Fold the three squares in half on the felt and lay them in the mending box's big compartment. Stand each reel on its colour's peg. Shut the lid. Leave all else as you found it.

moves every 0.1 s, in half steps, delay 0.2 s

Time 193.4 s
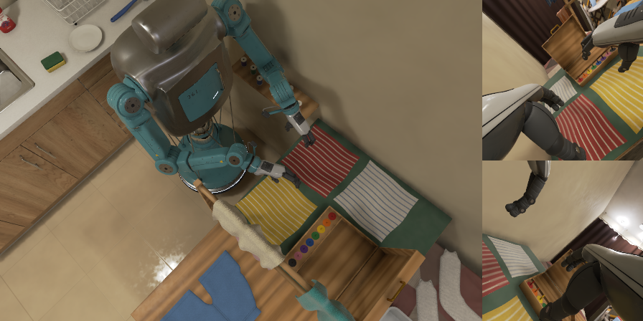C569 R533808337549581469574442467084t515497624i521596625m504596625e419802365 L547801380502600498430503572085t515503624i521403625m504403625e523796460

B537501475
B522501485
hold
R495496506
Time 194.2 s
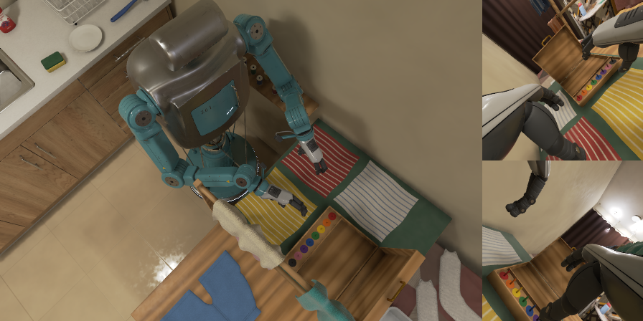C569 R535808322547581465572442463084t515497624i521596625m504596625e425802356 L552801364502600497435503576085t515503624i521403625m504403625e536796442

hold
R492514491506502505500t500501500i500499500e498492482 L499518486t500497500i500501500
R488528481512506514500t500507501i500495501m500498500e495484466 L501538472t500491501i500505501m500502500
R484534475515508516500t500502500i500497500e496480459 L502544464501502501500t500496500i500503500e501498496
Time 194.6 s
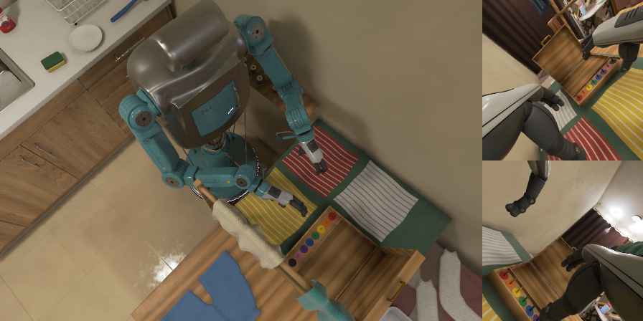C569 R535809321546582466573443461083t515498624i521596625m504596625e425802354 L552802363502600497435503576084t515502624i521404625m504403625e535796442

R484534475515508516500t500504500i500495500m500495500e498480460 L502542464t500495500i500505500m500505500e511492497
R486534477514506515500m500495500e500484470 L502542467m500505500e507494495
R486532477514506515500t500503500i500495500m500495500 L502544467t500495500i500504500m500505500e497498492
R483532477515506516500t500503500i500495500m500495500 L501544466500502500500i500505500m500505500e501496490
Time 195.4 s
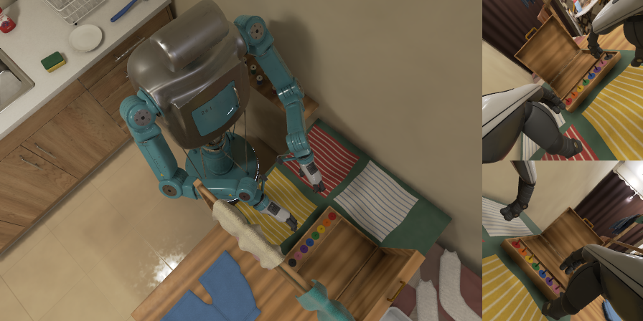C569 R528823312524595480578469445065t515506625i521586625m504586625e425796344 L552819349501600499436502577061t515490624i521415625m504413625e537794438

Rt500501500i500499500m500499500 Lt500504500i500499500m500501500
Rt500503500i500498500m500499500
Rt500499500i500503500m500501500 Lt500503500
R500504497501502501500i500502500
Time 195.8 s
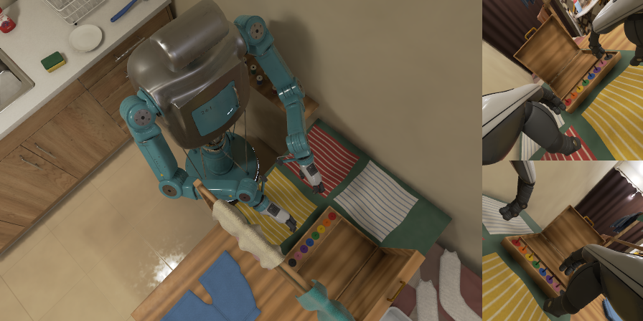C569 R527823312524595480578469445060t515509625i521583625m504585625e425796344 L552819349501600499436502577061t515491624i521415625m504415625e537794438

R498516485505504507500
R492536466508508512500e519498506
R486556455512510519500e529498513 L500500500
R478572459520510523500e533496514
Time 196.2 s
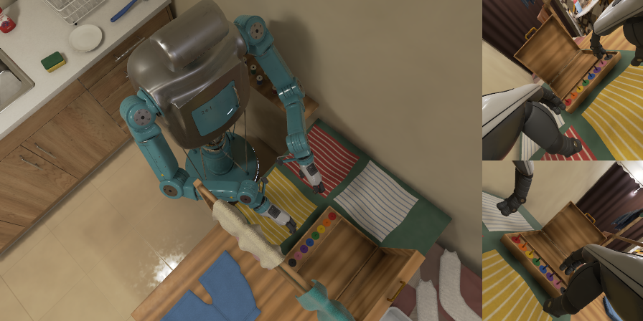C569 R527827308519597483577474442062t515509625i521585625m504586625e427796344 L552819349501600499436502577062t515491625i521415625m504415625e537794438

R476574470523510523500e533494511
R478566483521508519500e527494508
R484544494513504512500e519496506
R493520499506502505500
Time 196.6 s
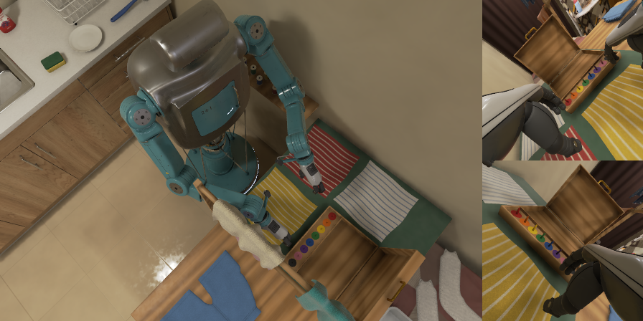C569 R521842302503600497575496434062t515509625i521585625m504586625e434795347 L552819349501600499436502577062t515491625i521415625m504415625e537794438

hold
hold
hold
L501502499
L504512490
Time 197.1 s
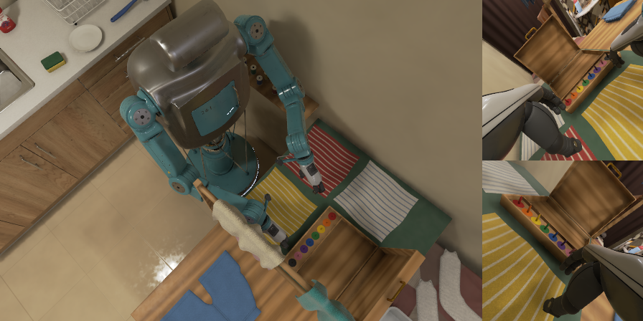C569 R520844302500600500575500434062t515509625i521585625m504586625e435794347 L552819349501600499436502577062t515491625i521415625m504415625e537794438

L506528476499500501500
L509546463
L509558457e476500467
L506566457501500501500e471500463
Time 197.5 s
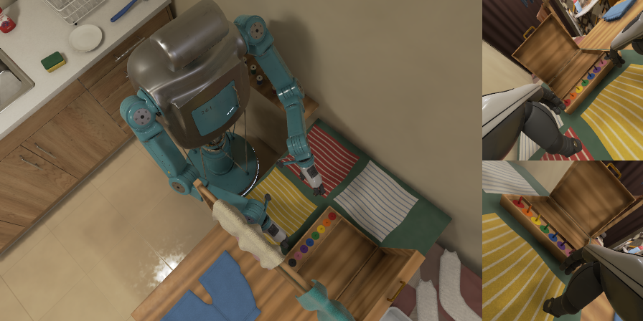C569 R520844302500600500575500434062t515509625i521585625m504586625e435794347 L554825344500600498436501577062t515491625i521415625m504415625e535793435

L501570463e473498465
L497564468500502500500e476496470
L494552476e479496478
L494536486500502497500e486498485
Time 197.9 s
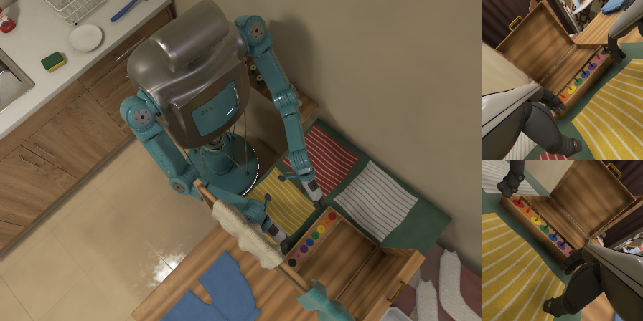C569 R520844302500600500575500434062t515509625i521585625m504586625e435794347 L554838337499600500436500577062t515491625i521415625m504415625e530793428

L497518495501502499500e493500493
hold
hold
L500500500
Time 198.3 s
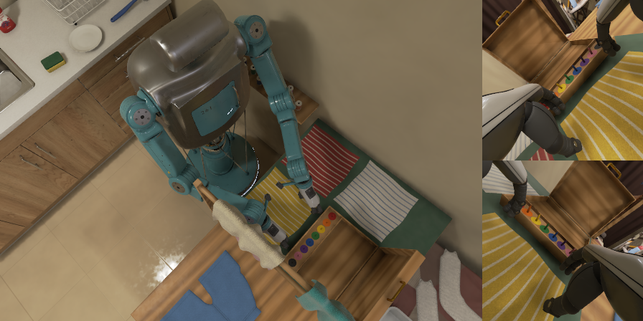C569 R520845302500600500575500434062t515509625i521585625m504586625e435794347 L553844334500600501438500578062t515491625i521415625m504415625e528792425

hold
hold
Re509506516
Re516508527
hold
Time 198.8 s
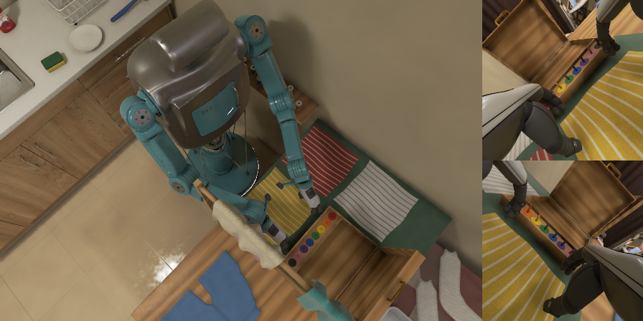C569 R520844302500600500575500434062t515509625i521585625m504586625e436795348 L553844334500600500438500578062t515491625i521415625m504415625e528792425

hold
hold
R502510504500508500500t500504500i500496500m500496500 L503510500499504499500t500496500i500504500m500504500
R506518508499516499500t500507500i500492500m500492500e506502505 L506520503496508499500t500492500i500508500m500508500
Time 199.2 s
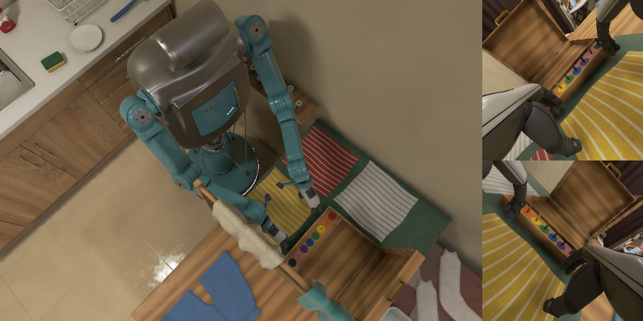C569 R520844302500600500575500434062t515509625i521585625m504586625e437795351 L553844334500600500438500578062t515491625i521415625m504415625e527792425

R508522509499518499500t499500500i500497500m500496500e507502507 L506524505497510500500t500499500i500501500m500501500
R504520504499518499500t500509499i500494499m500497499 L504520504499508499500t500490499i500506499m500503499
R503516503t500501500i500498500m500498500 L500516500t500499500i500502500m500502500
R501514501t500504500i500495500m500495500 L500514500t500496500i500505500m500505500
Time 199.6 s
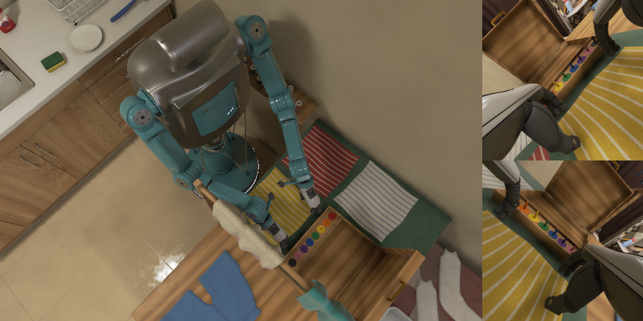C569 R521849304501600499566499425052t515513625i521579625m504580625e438796353 L554849334501600499443502582052t515486624i521420625m504419625e528793427

R500510500t500503500 L499512499t500498500i500503500m500504500
R500510500t500508499i500495500m500498500 L500508500t500495500i500503500m500501500
R500506500t501521496i500488498m500495499 L500508500t502481497i500511498m500505499
Rt500502500i500499500m500499500 Lt501498500i500501500m500501500
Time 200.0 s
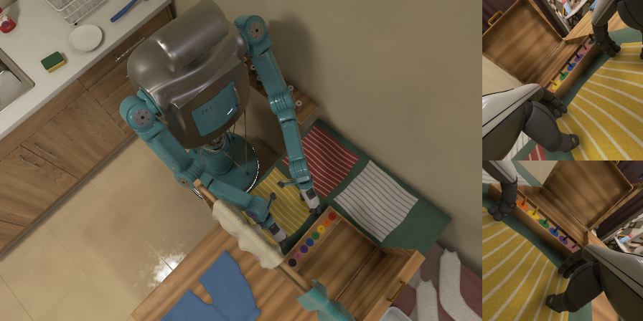C569 R521851304501600499565498424043t515517624i521574625m504575625e439796353 L554850334501600498443502582044t515483624i521425625m504423625e528793427

Ri500504500 Lt501488498i500507499m500505499
Rt500490502 Lt500505501i500495501m500500501
Rt500491501 Lt500505501
Lt500507501
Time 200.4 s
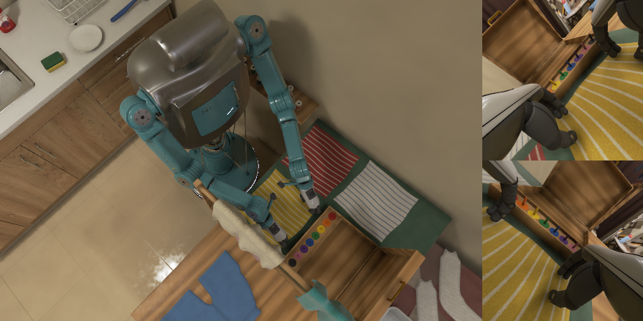C569 R522851304501600499565498424036t515523624i521574625m504574625e439796353 L554851334501600498443502582034t515477624i521429625m504427625e528793426

Rt500493500
Lt501506501
Rt499494500 Lt501507501
Rt499495501
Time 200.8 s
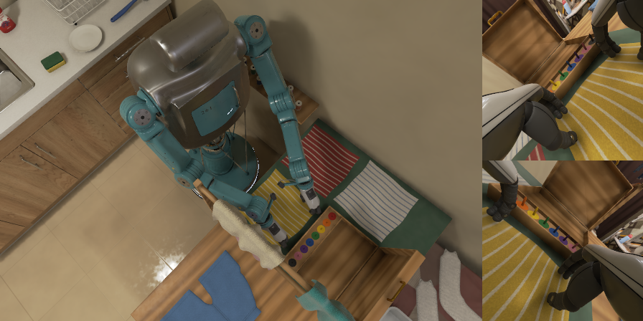C569 R522851303501600499565498424040t515519624i521575625m504574625e439796353 L554850334501600498443502582037t515478624i521426625m504426625e528793426

Lt501507501
hold
Rt500502500i500497500m500498500 Lt501500500i500501500m500501500
Rt500506499 L499508504t501494499i500504499m500502499
Rt500502500i500500501m500499500 Lt501489498i500507499m500504499
Rt500505500i500498500m500499500 Lt501489498m500504499
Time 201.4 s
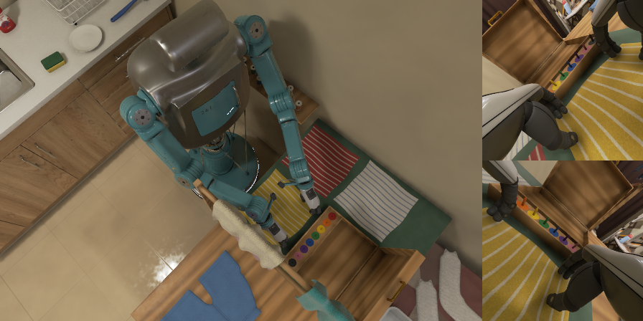C569 R522851304501600499565499424038t515519624i521572625m504573625e439796353 L554850334501600498443502582036t515479624i521427625m504427625e528793426

Rt501513498i500492499m500496499 Lt500502501i500498501m500500501
Rt500501500i500499500m499500500 Lt500506501
Rm500501500 Lt500508502
Rm500502501 Lt500508501m500498500
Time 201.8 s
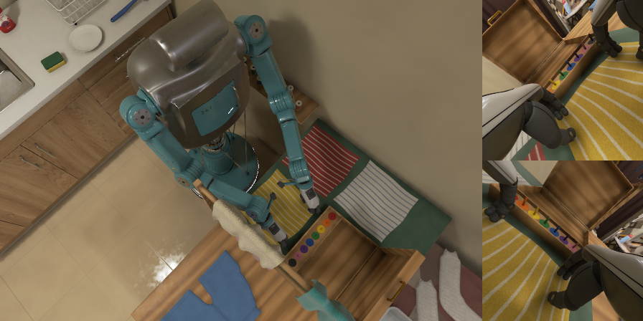C569 R521851304501600499565499424029t515525624i521568625m504570624e439796353 L554851334501600498443502582029t515473624i521429625m504429625e528793426

Rt500499500i500499500 Lt500504501i500502500m500501500
Rt501506499i500494499m500498500 Li500502500
Rt501513498i500490498m500495499 Lt500499500m500501500
Rt501515497i500490498m500494499 Lt500494499i500504499m500502499
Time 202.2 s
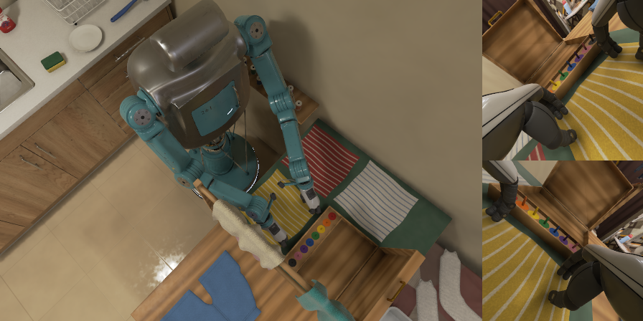C569 R522851304501600499565498424029t515525624i521567625m504572625e439796353 L554850334501600498443502582030t515475624i521430625m504429625e528793426

Rt502519495i500489497m500493498 Lt501489498i500507498m500504499
Rt501511497m500494499 Lt502482495i500511497m500506498
Rt500502500i500497500 Lt502482495i500510497m500506498
Lt502479492i499513496m500508498
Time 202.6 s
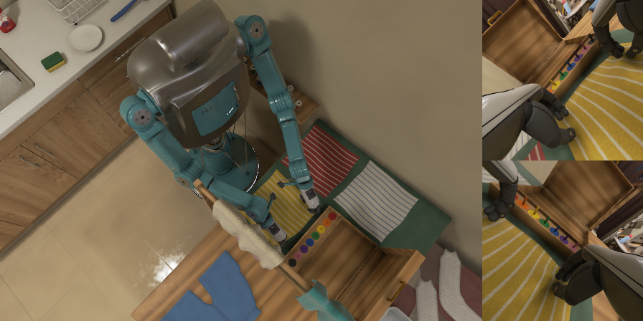C569 R521851304501600499565498424004t517542620i521558623m504564624e439796353 L554851334501600498443502582016t516466622i521437624m504433624e528793427

Rt499497502i500500501m500499501 Lt501488496i499509498
Lm500505499
Ri500499501m500499501 Li500508498
Rt500501500i500498500m500498500 Lt500493498m500504500
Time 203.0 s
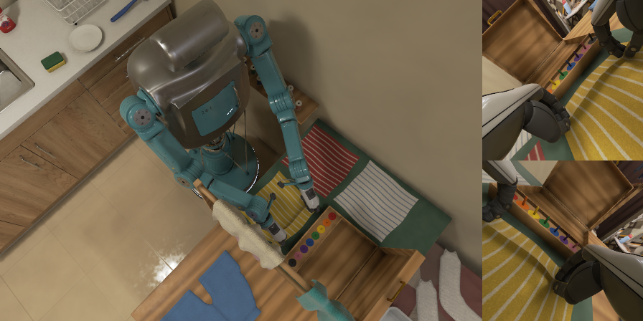C569 R521851304501600499565498424006t516539622i521558624m504562624e439796353 L554851334501600498443502582000t517454619i520443623m504439623e528793427

Rt500506498i500495499m500496499 Lm500504500
Rt501508498i500494498m500496499 Lt500492497i500509497m500505499
Rt501515494i499489496m500494498 Lt501491496i500509497m500505499
Rt502518493i499488495m500494498 Lt502488495i499511496m500506499
Rt503524488i499483493m500492497 Lt502483491i499515493m500507497
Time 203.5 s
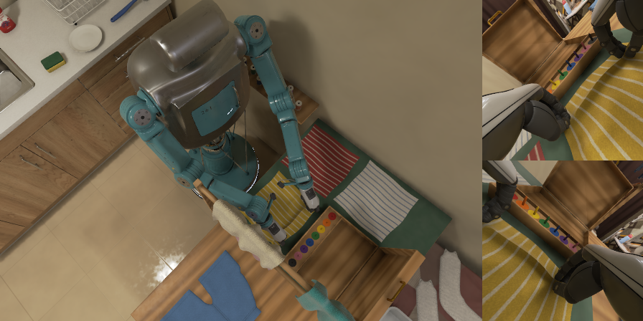C569 R522851304501600499565498424000t516541622i521555624m504558624e439796353 L554851334501600498443502582000t516452619i521445623m504442623e528793427

Rt503525487i499482492 Lt503481491i498517493m500508497
Rt503526486i497481491m501492496 Lt504481490i499516493m500506498
Ri494483492m501491497 L500500500i499517493m501506498
Rt504523488 Lt502509506i500498502m500499503
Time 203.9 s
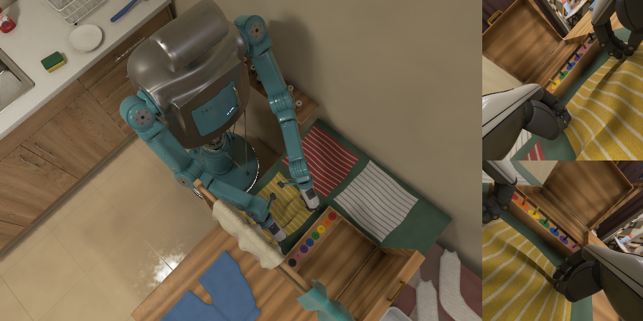C569 R522851304501600499565498424000t515545620i526552623m504556623e439796353 L554851334501600498443502582000t514449619i521446623m504446623e528793427

Ri498481491 Lt500511507i497496504m500501503
Rt508524487i500479490m500490495 Lt502509506i500498503m500502502
Lt502505504i500503501m501504501
Lt502504503i500505499m501506500
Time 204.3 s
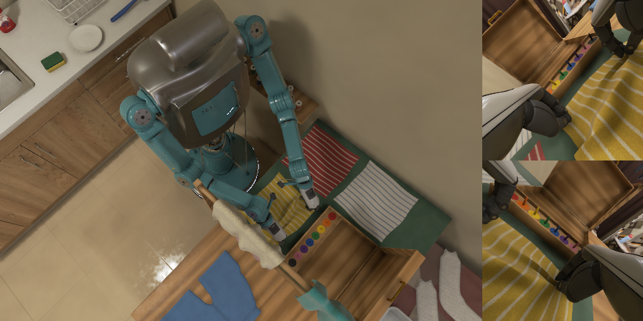C569 R521851304501600499565498424000t510545620i519554624m504557624e439796353 L554851334501600498443502582000t513449621i521448625m504447625e528793427

Rt508525488 Lt502503502i499505498m500506499
Lt503494497i498511496m500506497
Ri497483491m501489495 Lt505481490i497519492m501510494
Rt508524487i497482491 Lt507471483i496525487m502513492
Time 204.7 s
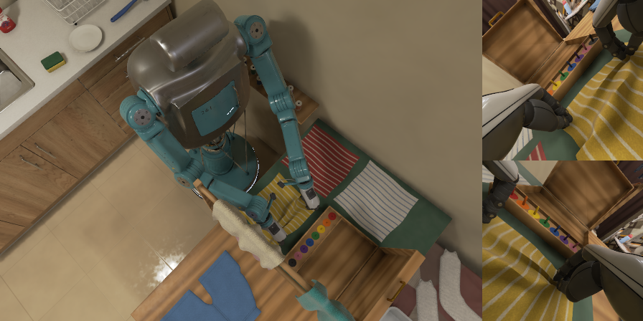C569 R521851304501600499565498424000t511547621i522551624m503557624e439796353 L554850334501600498443502582000t513450623i522449626m503449626e528793427

Rt508525487 L500500500500500500500t507472484
hold
Rt508525486i498481490m502488495
R500502500
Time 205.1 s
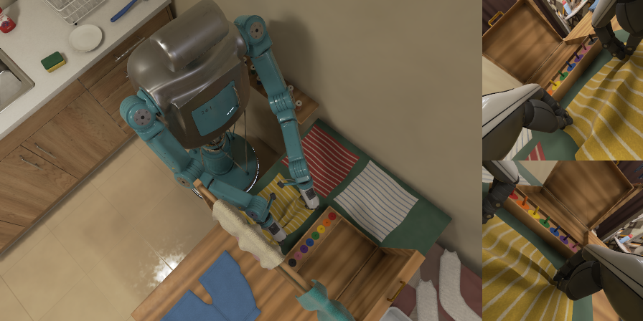C569 R521851304501600499565498424000t511547621i522551624m503557624e439796353 L554850334501600498443502582000t512448622i521454624m501450625e528793427

Lt507474485
hold
hold
hold
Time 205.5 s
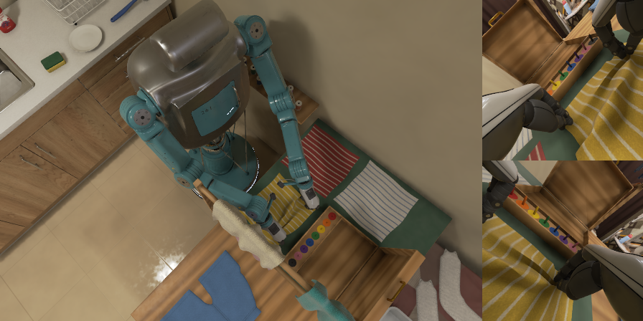C569 R521851304501600499565498424000t511547621i520551624m505557625e439796353 L554850334501600498443502582000t512447621i521454624m502450625e528793427

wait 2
Lt502506502i500498501m503501500
Lt502507502m502500500
Lt501507501i501498501
R501502501 Lt504476487i498521490m502512494
Lt505471484i497524488m502513493
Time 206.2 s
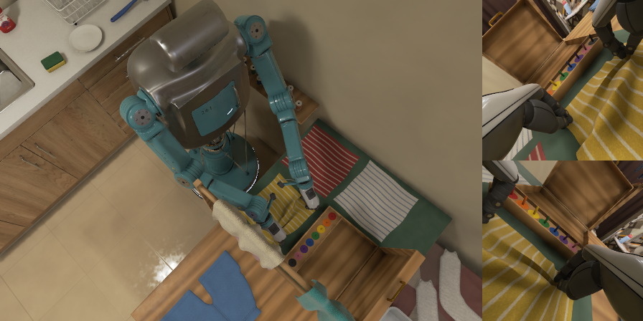C569 R521851304501600499565498424000t511547621i520551624m505557625e439796353 L554850334501600498443502582000t513450622i522450626m503449626e528793427

Li497523488m501513492
hold
Lt507472484i498521488
Lt507472484
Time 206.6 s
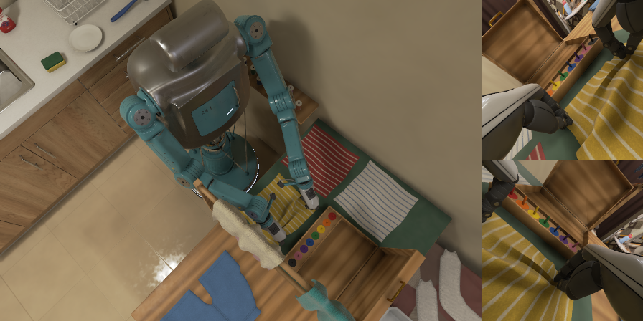C569 R521851304501600499565498424000t511547621i520551624m505557625e439796353 L554850334501600498443502582000t513449622i521454624m504449626e528793427

hold
Lt502499498i500502499m500504498
Lt502501499i501501500m500503499
Lt501502499i501500500m500502499
Lt501500499
Lt500506501i501498501m500501500
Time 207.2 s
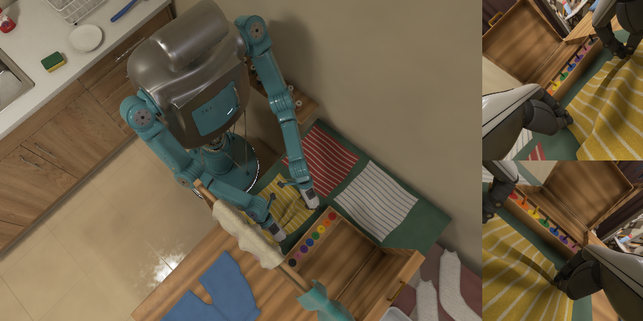C569 R521851304501600499565498424000t511547621i520551624m505557625e439796353 L554850334501600498443502582000t513450621i523452625m503449626e528793427

Lt500504501
Lt499503500
L501496499t499503500i502497501m499499500
L500486497500502500500t499506501i502495502m500497501
L498480496500506500500t498511502i502492503m500494501
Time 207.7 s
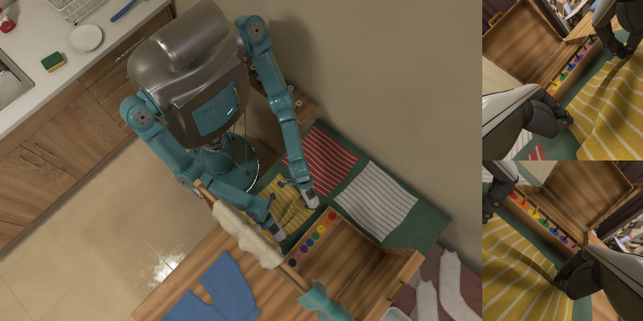C569 R521851304501600499565498424000t511547621i520551624m505557625e439796353 L554850334501600498443502582000t513452620i524453625m502450625e528793427

L497482497500506500500t498514502i502490503m500492501
L496486496500504500500i500492502
L495492493t500508501i499491501m500493500
L494496492500502500500t501503501i498496500m501497500
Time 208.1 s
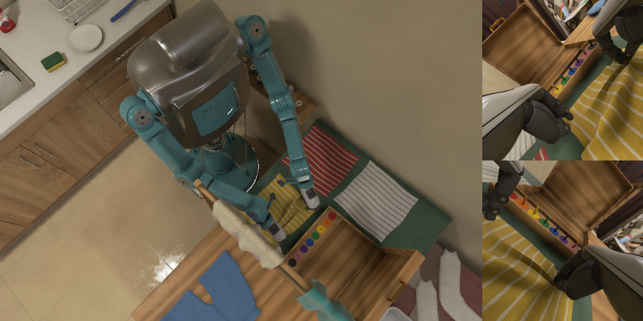C569 R521851304501600499565498424000t511547621i520551624m505557625e439796353 L553846333501600498446503584006t511464622i525443628m502443626e529793427

L492498491500502500500t502507501i498493499m501493500
L491498489500502500500t502503501i499494500m501498500
L491498489500502500500t502507500i499491498m500493499
L492500491500502500500t501501500i499498498m500499499
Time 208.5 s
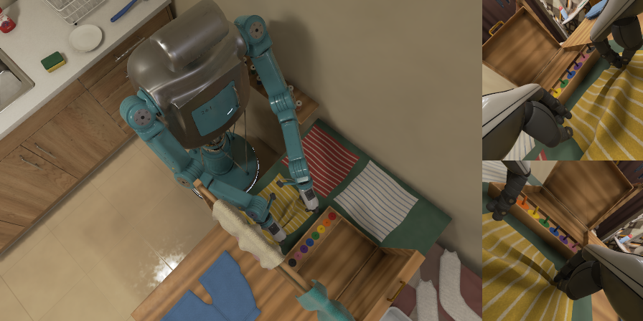C569 R521851304501600499565498424000t511547621i520551624m505557625e439796353 L552846331501600498447503585018t513470623i523437628m503436626e528792425

L493500493500502500500t501506500i499494498m500494499
L493500493500502500500t501503501i499497500m500497500
L494500495500502500500t501508501i500492500m501492500
L497500495500502500500t501508501i499492500m501492500
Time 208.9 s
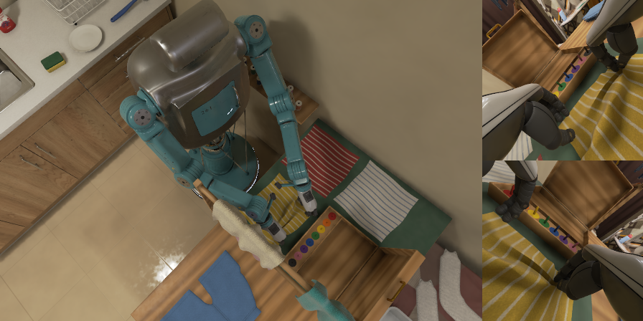C569 R521851304501600499565498424000t511547621i520551624m505557625e439796353 L550845330501600498448503586029t514475624i522431626m503431625e527791424

hold
Lm500497500
L501502501
hold
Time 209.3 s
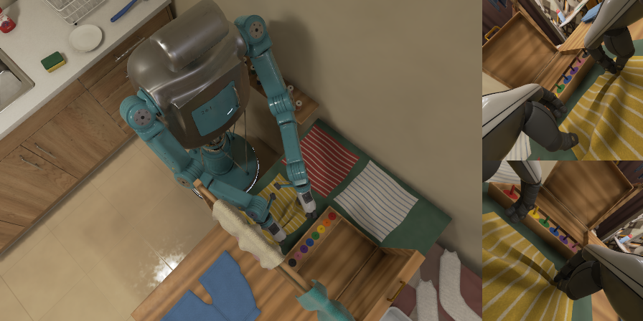C569 R521851304501600499565498424000t511547621i520551624m505557625e439796353 L549845329501600498449503586044t515483624i521423626m504424625e527791423

L500504500
hold
hold
hold
L500506500
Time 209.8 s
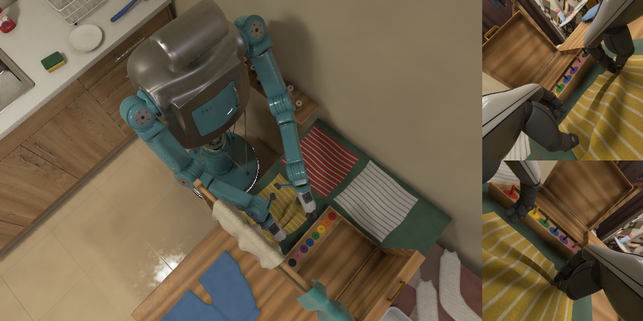C569 R521851304501600499565498424000t511547621i520551624m505557625e439796353 L549846329501600498449503586044t515483625i521423626m504424625e527791423

L499514501
L499516501
L500516500
L500516500
L499514501
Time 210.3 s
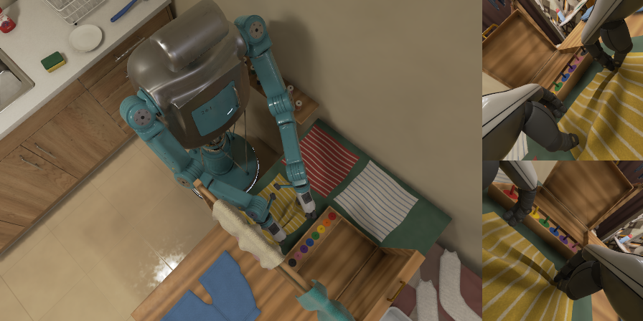C569 R521851304501600499565498424000t511547621i520551624m505557625e439796353 L549848329501600498449503586044t515483625i521423626m504424625e526791423

hold
L501504501
hold
hold
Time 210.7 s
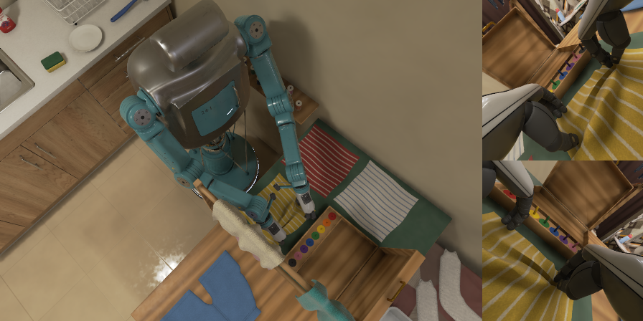C569 R521851304501600499565498424000t511547621i520551624m505557625e439796353 L549850329501600498449503586044t515483624i521423626m504424625e526791423

Lt500497500i500503500m500501500
Lt501492499i500505499m500502499
Lt501486498i500509498m500504499
Lt502478495i500513497m500507498
Lt501480495i500512498m500507499
Lt499509502i500495502m500500501
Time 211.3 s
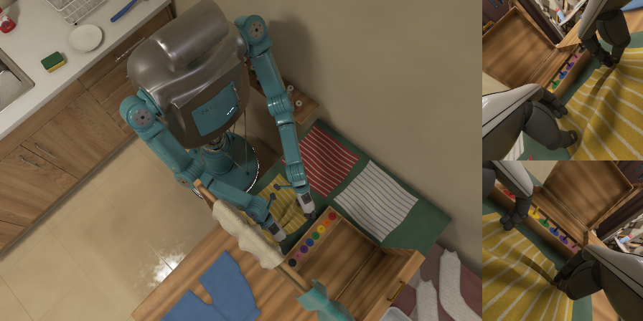C569 R521851304501600499565498424000t511547621i520551624m505557625e439796353 L549851330501600498449502586025t516470623i521433624m504428624e526791423

hold
Lt499514503i500493501m500499501
L500502500t500506501i500498500
Lt500501500i500501500m500499500
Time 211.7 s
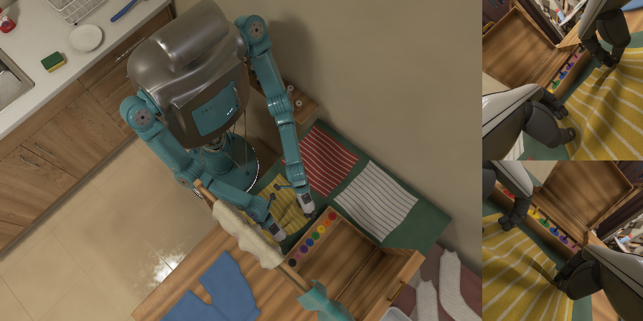C569 R521851304501600499565498424000t511547621i520551624m505557625e439796353 L549850329501600498449503586031t515475624i521429625m504429625e526791423

Lt500494500i500505500m500501500
Lt501488497i500509498m500503499
Lt502483496i500511497m500505499
Lt501489497i500506498m500504499
Lt500493498i500504499m500504499
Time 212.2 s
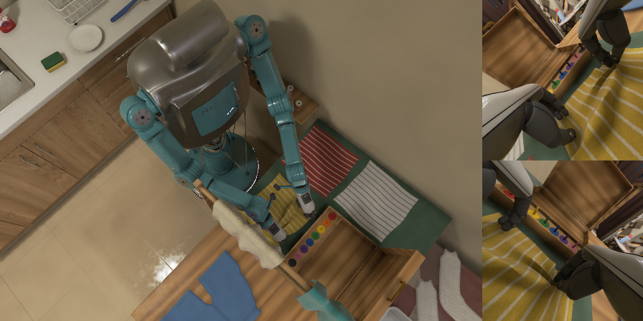C569 R521851304501600499565498424000t511547621i520551624m505557625e439796353 L549851330501600498449502586019t516468623i521436624m504431624e526791423

Lt498511503i500494502m500500501
Lt499510503m500498501
Lt500502502i500499501m500500501
Lt500503502i500501501m500503501
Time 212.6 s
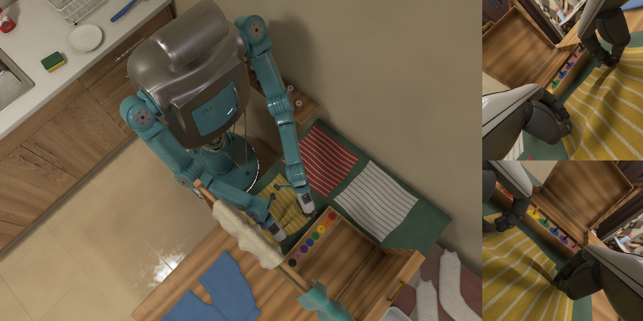C569 R521851304501600499565498424000t511547621i520551624m505557625e439796353 L549851330501600498449503586016t515466623i521436624m504434625e526791423

Lt500496500i500502500m500502500
Lt502485495i500509497m500506498
Lt502477491i500514495m500508497
Lt502482493
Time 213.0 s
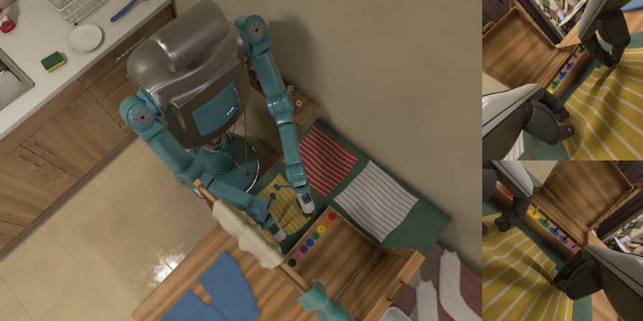C569 R521851304501600499565498424000t511547621i520551624m505557625e439796353 L549851329501600498449503586014t515465624i521438625m504436625e526791423

Lt501491496i500506498
Lt499515505i500494503m500497503
Lt499515505i500495503m500496503
Li500496502
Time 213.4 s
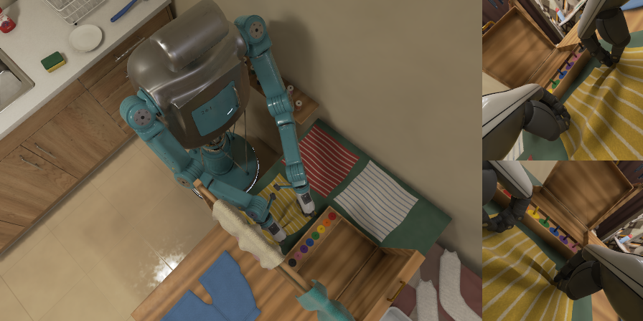C569 R521851304501600499565498424000t511547621i520551624m505557625e439796353 L549851330501600498449503586000t516453619i521444623m504443623e526791423

hold
hold
L501492499501500501500t500503501i500499500
L501480499504500504500
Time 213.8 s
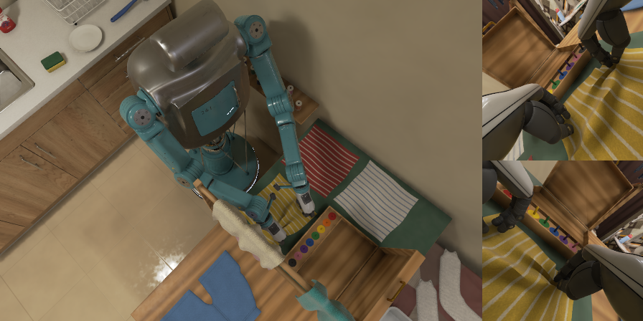C569 R521851304501600499565498424000t511547621i520551624m505557625e439796353 L549851329501600498449503586011t515465624i521440625m504439625e526791423

L503476497504500504500
L503484497506500503500t500502500i500498500m500497500
L503490497t500502500
Li500498500
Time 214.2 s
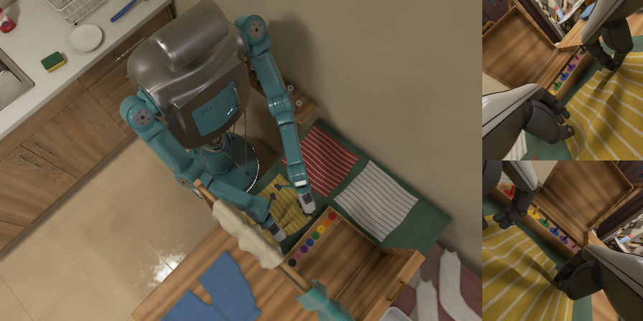C569 R521851304501600499565498424000t511547621i520551624m505557625e439796353 L549847329499600500449499586014t515468625i521439625m504439625e527790421

L501498499501500501500t500504500i500496500m500497500
Lt500502500i500498500m500498500
L500500500501500501500t500505500i500495500m500495500
L500500500t500502500i500498500m500498500
